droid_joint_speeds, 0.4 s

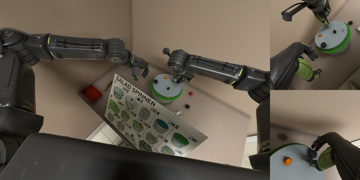R joints 81 33 -91 102 52 -108 124, 506 -191 141, 0 1 -100, 52 -86 -1, 32, tips 15 24 124, 24 70 125, 6 70 125, -10 40 60, -22 40 55. L joints 96 39 -99 115 69 -51 38, 452 37 196, 1 0 -100, -67 74 -1, 34, tips 15 -23 124, 23 -71 125, 6 -71 125, -10 -40 66, -21 -39 60. Torso joints 447. Base. Head 9 56. Camera 94 11 604, 55 8 -83, 15 -99 0

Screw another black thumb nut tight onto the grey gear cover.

[0.04, 0.33, -0.09, 0.36, -0.24, 0.59, -0.82, 0.67, 0.000, 0.000, 0.000, 0.000, 0.000, 0.000, 0.000, 0.000, 0.000, 0.000, -0.002, 0.004, -0.001, 0.000, 0.003, 0.00, 0.00, 0.00, 0.00, 0.00, 0.00, 0.00, 0.65, 0.000, 0.000, 0.000, 0.000, 0.000, 0.000, 0.000, 0.000, 0.000, 0.000, 0.000, 0.000, 0.000, 0.000, 0.000, 0.000, 0.000, 0.000, 0.000, 0.00, 0.00]
